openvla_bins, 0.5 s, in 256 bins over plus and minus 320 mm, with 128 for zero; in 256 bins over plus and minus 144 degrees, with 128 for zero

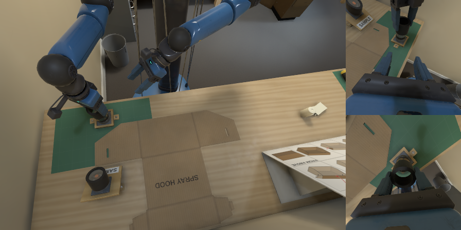R -284 -24 582, -5 37 93, -93 -35 9, 58. L -142 -119 600, -73 56 39, -47 -83 30, 59. Base. Camera 649, 5 -37 -93

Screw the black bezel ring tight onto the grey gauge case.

127 130 128 128 128 128 131 128 128 128 128 128 128 161 128 128 128
